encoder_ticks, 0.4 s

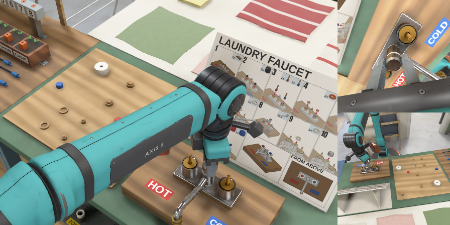R joints 18 -9 109 0 81 -143, 535 -153 126, 0 0 -100, -82 -58 0, 30. Camera 4 -327 873, 61 32 -72, 47 -88 0
2251,1940,3285,2046,2965,421,30

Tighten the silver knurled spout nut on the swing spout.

2250,1940,3285,2046,2966,585,18
